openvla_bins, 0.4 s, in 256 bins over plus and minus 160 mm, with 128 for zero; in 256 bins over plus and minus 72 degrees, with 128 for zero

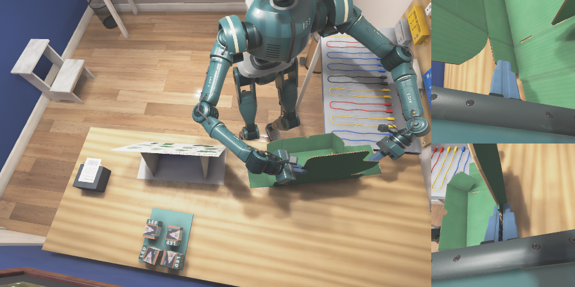R 318 97 840, 88 17 44, 8 86 -50, 2. L 609 82 923, -59 68 44, 34 -29 90, 0. Base. Camera 1035, -11 -40 -91

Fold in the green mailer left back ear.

112 129 130 128 127 128 0 129 131 129 127 128 129 0 128 128 128
